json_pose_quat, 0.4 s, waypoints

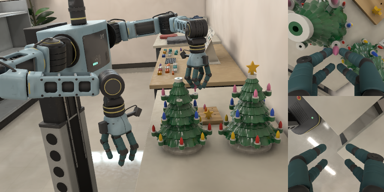R 344 -365 963, 0 0 -100, 87 -50 0, 38, tips 18 -27 131, 19 27 131, -19 27 131, -19 -27 131. L 502 81 1037, 0 0 -100, 57 82 0, 10, tips 19 13 131, 19 -14 131, -19 -9 130, -19 10 130. Base. Camera 690 -1040 1406, -33 88 -33, 94 32 -9
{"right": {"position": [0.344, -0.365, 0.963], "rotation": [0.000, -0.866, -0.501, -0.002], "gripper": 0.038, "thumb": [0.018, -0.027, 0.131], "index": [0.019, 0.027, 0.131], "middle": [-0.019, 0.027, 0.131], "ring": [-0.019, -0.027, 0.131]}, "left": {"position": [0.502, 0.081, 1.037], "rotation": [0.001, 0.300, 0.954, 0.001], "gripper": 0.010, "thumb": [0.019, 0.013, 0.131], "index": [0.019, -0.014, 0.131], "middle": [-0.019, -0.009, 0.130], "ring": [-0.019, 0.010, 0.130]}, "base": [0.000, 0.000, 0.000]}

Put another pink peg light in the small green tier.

{"right": {"rotation": [0.000, -0.866, -0.501, -0.001], "thumb": [0.018, -0.027, 0.130], "ring": [-0.019, -0.026, 0.131]}, "left": {"position": [0.502, 0.082, 1.036], "gripper": 0.000, "thumb": [0.019, 0.009, 0.130], "index": [0.019, -0.007, 0.129], "middle": [-0.019, -0.007, 0.129], "ring": [-0.019, 0.008, 0.129]}}
